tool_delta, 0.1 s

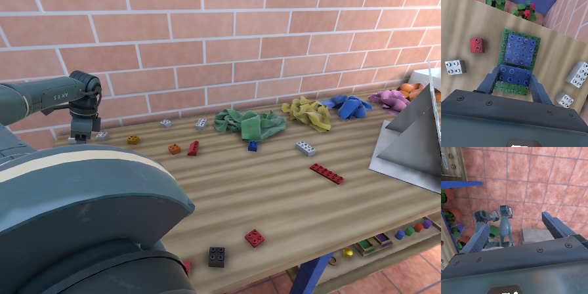R 420 168 -154, 0 100 0, 59 0 -81, 110. L -429 385 541, -31 94 -14, -40 1 92, 62. Base. Head 54 34. Camera 445, 0 57 82, 100 0 0

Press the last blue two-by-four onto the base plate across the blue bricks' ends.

R500500500 L500500500500500500490 B500500500
